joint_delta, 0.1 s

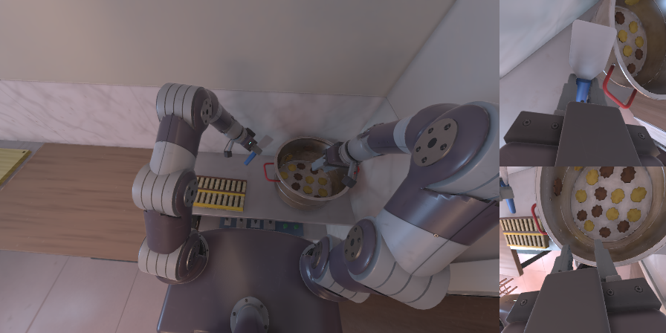R joints 19 -1 17 122 34 38 -50, 379 -217 1083, 23 28 -93, 11 -96 -26, 38. L joints -7 35 15 95 60 37 -90, 512 17 990, 15 -54 -83, -75 -61 26, 21. Torso joints 749. Base. Camera 13 5 1613, 55 5 -83, 9 -100 0

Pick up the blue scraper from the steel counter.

R535483519498595524382500 L473463505531605526587479 B500500500
